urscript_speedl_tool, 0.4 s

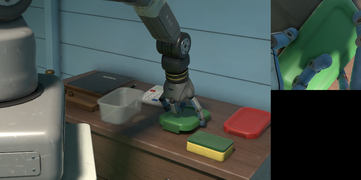R 145 395 972, 19 94 29, 81 1 -59, 92, tips 0 -43 123, 72 0 123, 0 62 126, 16 0 92. Camera 420, 1 32 95, 100 -4 0

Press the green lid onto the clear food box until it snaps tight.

speedl(in_tool([0.035, -0.046, -0.161, -0.21, 0.09, -0.01]), a=5)
rq_move(100)
set_thumb([0.000, 0.000, 0.000])
set_index([0.000, 0.000, 0.000])
set_middle([0.000, 0.000, 0.000])
set_ring([0.000, 0.000, 0.000])
